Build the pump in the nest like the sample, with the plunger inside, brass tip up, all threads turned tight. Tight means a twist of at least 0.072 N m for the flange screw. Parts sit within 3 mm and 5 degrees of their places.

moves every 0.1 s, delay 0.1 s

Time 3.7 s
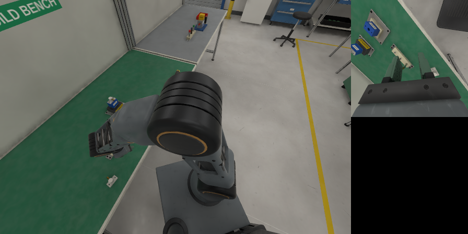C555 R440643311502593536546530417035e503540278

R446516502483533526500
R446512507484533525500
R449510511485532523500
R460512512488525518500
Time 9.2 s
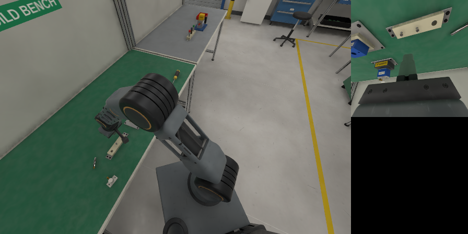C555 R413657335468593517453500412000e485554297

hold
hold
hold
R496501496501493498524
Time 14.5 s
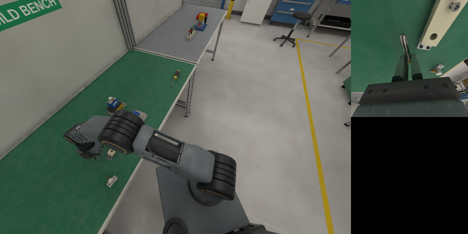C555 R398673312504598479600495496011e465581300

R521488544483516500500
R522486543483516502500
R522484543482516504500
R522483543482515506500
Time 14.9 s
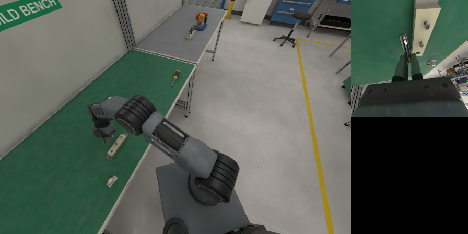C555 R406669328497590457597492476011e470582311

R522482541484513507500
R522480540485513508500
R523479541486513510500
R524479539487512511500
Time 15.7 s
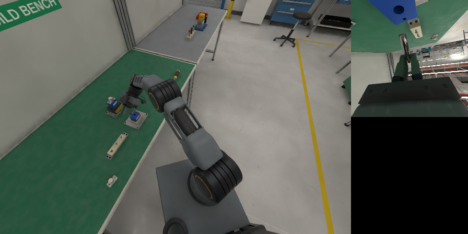C555 R426652363455558432583499444011e491586334

R503511505
R500509501
R500504500
hold
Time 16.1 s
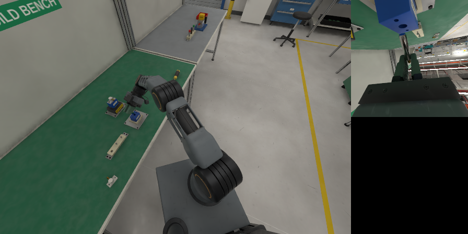C555 R427655365452555432582500443011e492589336

hold
hold
hold
hold
R501503500500501500500
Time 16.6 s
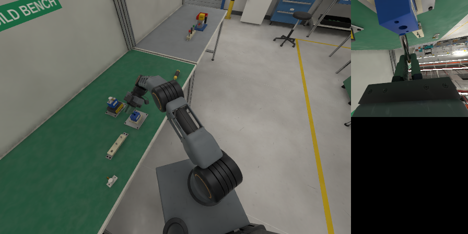C555 R427656365452556432582500443011e491590336

R502505499
R501505499
R500504499
R499504499
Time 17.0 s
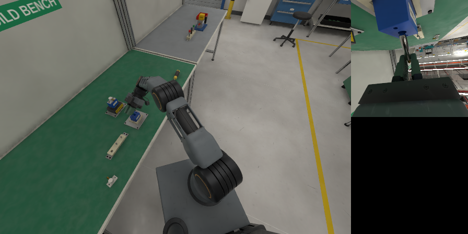C555 R427657365452556432581500442011e492590336

R500503499499500500500
R502501502495500503500
R503499504491500507500
R504499506489500508500
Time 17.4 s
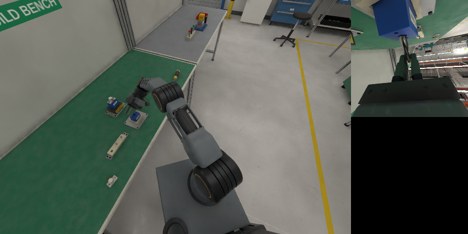C555 R428658366449549429581500442011e492594338

R504498505489500508500
R504499505489500508500
R504499505489500508500
hold
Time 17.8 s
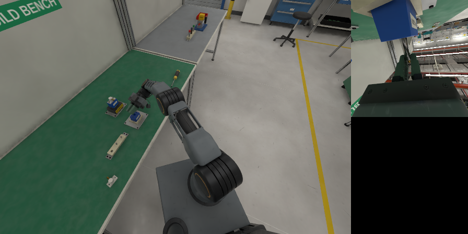C555 R430657368445529422582500442011e494605341

R501501501498500501500
hold
hold
R500501501500500500507
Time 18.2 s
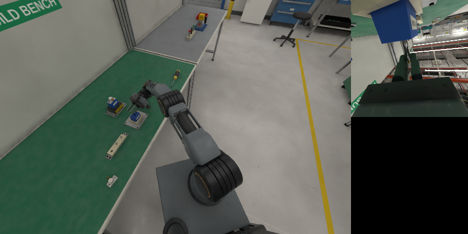C555 R430657368444527421582500442011e494606341

R501501501501500499500
R501502502506500496500
R501503502511500492500
R501503501513500491507
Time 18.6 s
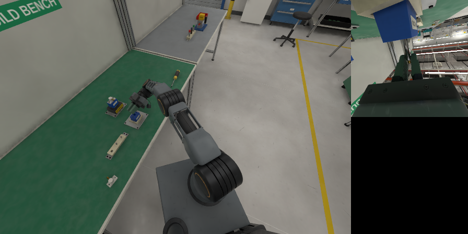C555 R430657369445533423582500442011e494605341

R502504501513500491500
R502504502513500491500
R501505502512500490500
R500505501513500490500
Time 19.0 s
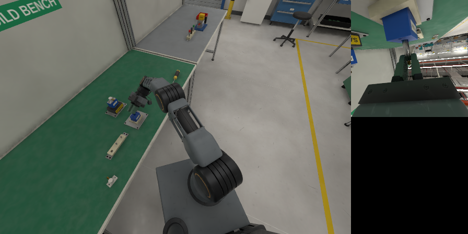C555 R431659369451554432581500442012e493595339

R500505501513500491500
R500505500513500491500
R500505500513500491500
R500504500513500491500
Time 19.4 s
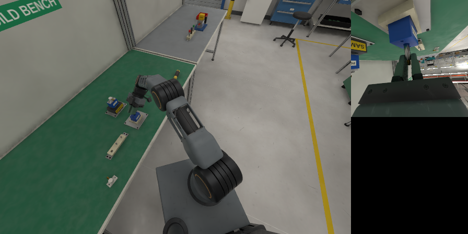C555 R431662369461575446581500442012e491585334

R500505500513499491500
R500505500512500491500
R500505500512500491500
R500505499513500490500
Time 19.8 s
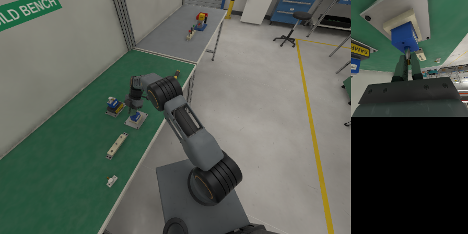C555 R430664369471586459581500442012e490581331

R500505499513500490500
R500506500513500491500
R500506500513500491500
R500505500512500491500
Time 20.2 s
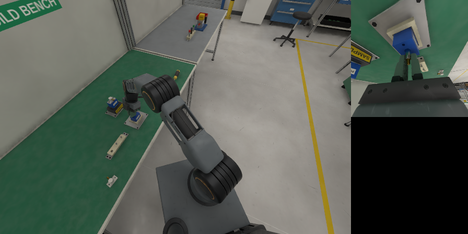C555 R430667369485597480581500442012e486576324

R500505500512500491500
R501506500512500491500
R501506500512499491500
R500503500507499495500
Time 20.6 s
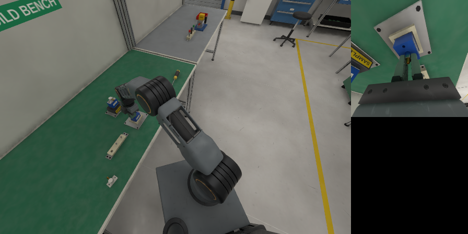C555 R431669369499600498582500442012e483574320

R500501500502500498500
hold
hold
R500500500500500501515
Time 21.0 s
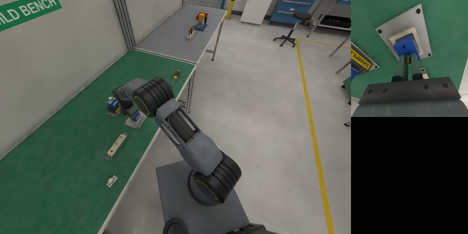C555 R431669369500600500582500442011e482574320

hold
hold
R500499500
hold
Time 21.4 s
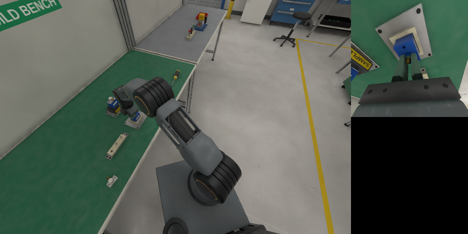C555 R431669369500600500582500442015e482574320

hold
R500499500500500500522
R500491500
R500482500
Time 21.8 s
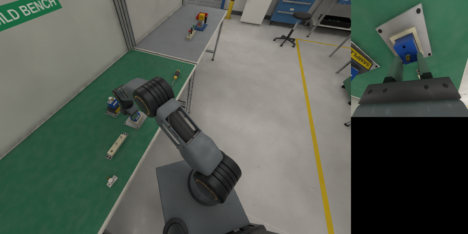C555 R431669369500600500582500442039e482574320

R500476499
R500475496500498499500
R499482488500494499500
R498492478499489500500
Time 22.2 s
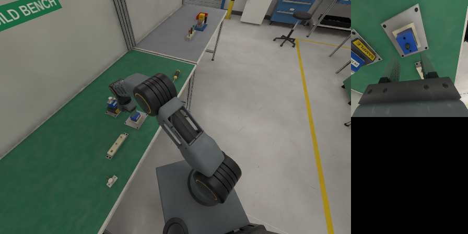C555 R430659368500600500583500444048e484569317

R496499465499482500500
R495503455499477499500
R495505450499474499500
R495505448499473499500
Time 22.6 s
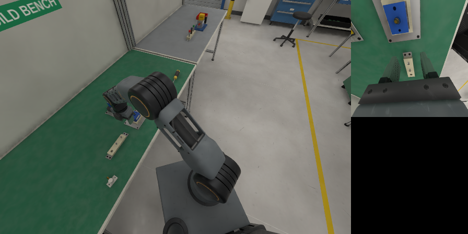C555 R429659352501600499595499470048e484563310

R494504448498474499500
R494504448498474499500
R494505447498473499500
R495505447498473500500
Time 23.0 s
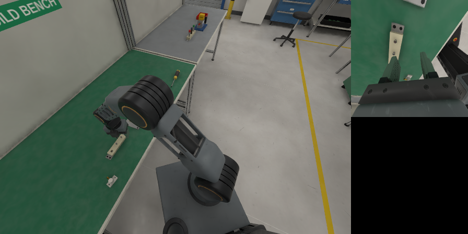C555 R426661329503600498599497511048e483558300

R495505448498473500500
R494504449498473499500
R494505449497474499500
R495505449497474500500
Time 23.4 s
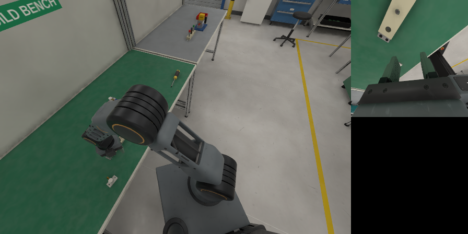C555 R424663306505600497587497550048e480555290

R495505449497474500500
R495505451497475500500
R496506460498480500500
R497508470498485500500
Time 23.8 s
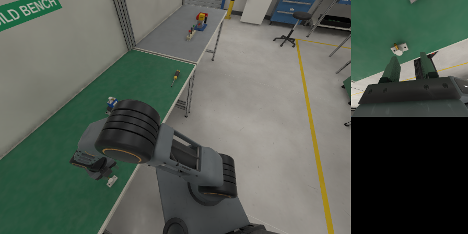C555 R422665284507600496562499579048e478556280

R498512484498492500500
R499514494499497500500
R499510499
R500504499
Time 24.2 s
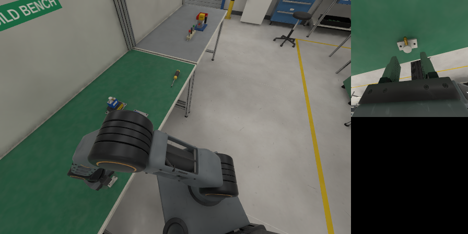C555 R421670277508600495553500585048e475558276

hold
hold
R500500501
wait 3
R500506500500499500500
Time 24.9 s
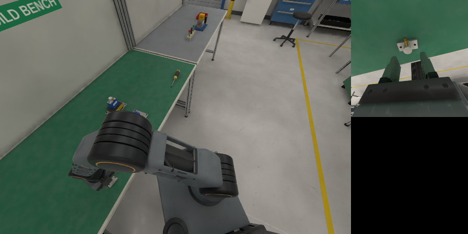C555 R421671277507600495553500585048e474559276

R499512499
R499516499
R499516500
R500515500
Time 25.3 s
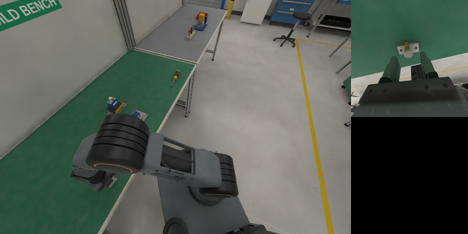C555 R420675277508600495552500585048e472561276

R500512500
R501506500
hold
hold
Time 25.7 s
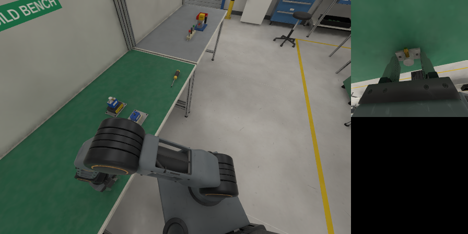C555 R421680277508600495552500585048e469564276

R500500500500500500460
R500500500500500500460
R500500500500500500460
hold
R500500500500500500460
